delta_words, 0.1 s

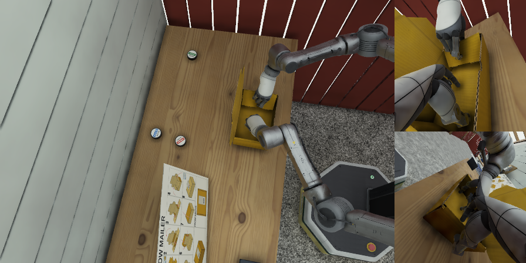R 183 1337 622, -30 95 7, -21 0 -98, 20, tips 15 25 124, 18 74 123, 7 47 74, -11 45 66. L 165 1370 484, -1 100 0, 39 0 -92, 47, tips 11 -7 133, 16 -93 134, 7 -47 80, -11 -44 71. Base. Camera 1388, -7 94 33, 100 7 0

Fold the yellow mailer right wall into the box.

R left 1 up 3 away 4 tipnear 6 tipleft 1 close 14t501512496i501491497m500500499 L right 1 down 15 near 3 tipaway 0 close 15t501492501i501506500m500500500r500500500
